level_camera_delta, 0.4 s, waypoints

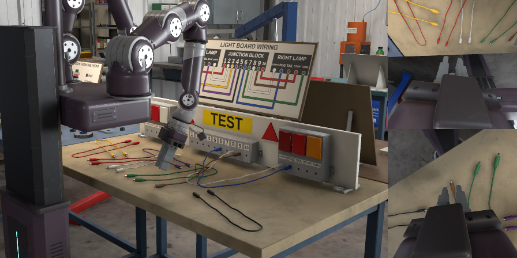R -100 456 1550, -37 91 -17, -42 0 91, 21. L -268 264 1818, -16 98 -9, 48 0 -88, 21. Base. Camera 530, 0 21 98, 100 0 0

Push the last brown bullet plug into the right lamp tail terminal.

R501527498501497499500 L500500500 B500500500
